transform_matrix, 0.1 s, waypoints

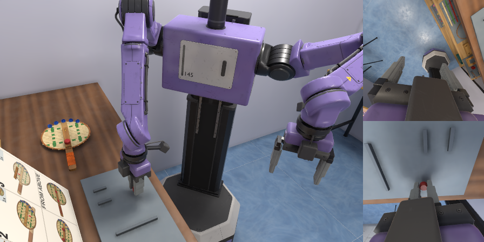R 515 -92 39, 0 0 -100, -59 -81 0, 20. L 479 317 225, 0 0 -100, 0 -100 0, 94. Base. Camera 1048 184 712, -79 -22 -58, -31 95 6
right matrix: 0.809 -0.588 0.002 0.515 -0.588 -0.809 0.001 -0.092 0.001 -0.002 -1.000 0.039; gripper: 0.020
left matrix: 1.000 0.000 -0.001 0.479 0.000 -1.000 0.000 0.317 -0.001 0.000 -1.000 0.225; gripper: 0.094
base: 0.000 0.000 0.000

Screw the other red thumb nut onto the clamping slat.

right matrix: 0.807 -0.591 0.003 0.515 -0.591 -0.806 0.004 -0.092 0.000 -0.005 -1.000 0.066; gripper: 0.001
left matrix: 1.000 0.000 0.000 0.478 0.000 -1.000 0.000 0.317 0.000 0.000 -1.000 0.225
